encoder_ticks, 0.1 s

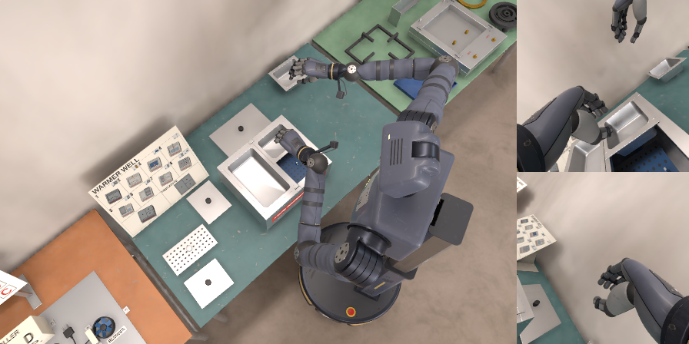R joints -23 74 3 111 -42 -4 108, 538 -391 342, 64 15 -75, 71 24 66, 24, tips 15 28 124, 21 66 125, 4 66 125, -12 67 121, -27 69 109. L joints 23 -1 -65 103 157 66 -136, 464 -166 265, 42 -17 -89, -79 42 -45, 25, tips 15 -27 124, 21 -67 125, 4 -66 125, -12 -67 122, -28 -69 109. Torso joints 889. Base. Camera 157 508 1737, 22 -32 -92, -89 -46 -5
1786,2888,2085,3309,1574,2000,3277,24,15,28,124,21,66,125,4,66,125,-12,67,121,-27,69,109,2312,2035,1314,3219,3837,2801,499,25,15,-27,124,21,-67,125,4,-66,125,-12,-67,122,-28,-69,109,889,0,0,2048

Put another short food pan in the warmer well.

1787,2889,2084,3310,1574,1999,3278,24,15,27,124,20,66,125,4,66,125,-12,67,121,-27,69,109,2311,2043,1331,3218,3817,2765,532,25,15,-26,124,21,-66,125,4,-66,126,-12,-66,121,-28,-69,109,889,0,0,2048
